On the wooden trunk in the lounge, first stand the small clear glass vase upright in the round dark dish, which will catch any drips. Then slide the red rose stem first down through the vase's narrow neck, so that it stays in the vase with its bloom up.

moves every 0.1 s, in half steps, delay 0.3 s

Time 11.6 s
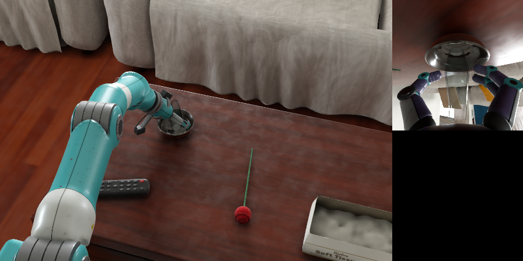C547 R484769512543581539433500574052t500466610i510532611m490532611e451691432

R498494496
R493484493
R486466488
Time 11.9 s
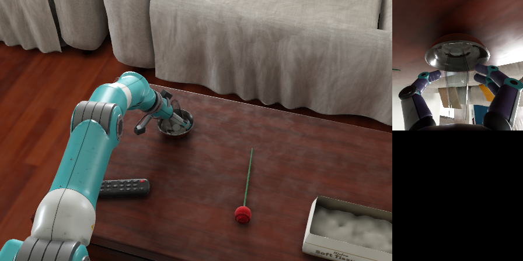C547 R484769512543581539433500574052t500466611i510533612m490533611e451691432

R482450482498500500500
R477440477494496503500
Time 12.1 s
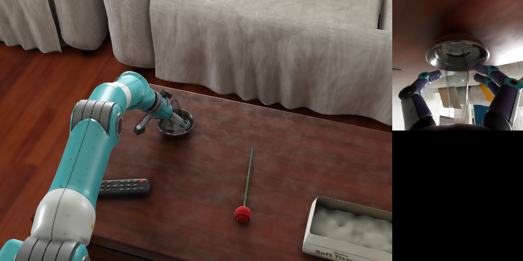C547 R484768511543581539433500574052t500466611i510533612m490533611e451690432

R481436474488492503500
R493442473480488504500
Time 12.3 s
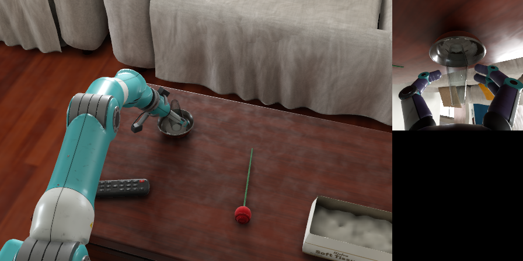C547 R481762509543581539433500574052t500466611i510533612m490533611e450682431

R506454469475484507500t500505498i500496498m500495498
R521466461473480511500t500512498i500488498m500488498
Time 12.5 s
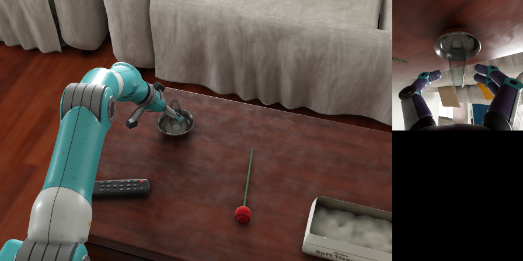C547 R480757507542582539431501573052t500466611i510533612m490533611e450678430

R534472451471478512500t500512498i500488498m500488498
R551478441471478512500t500508499i500490499m500490499
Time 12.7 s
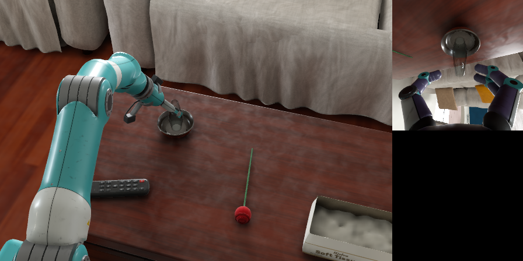C547 R479751504539586534428505569052t500466611i510533612m490533611e450671429

R562484432471476514500t500506499i500494499
R571490424474476515500t500503500i500496500m500495500
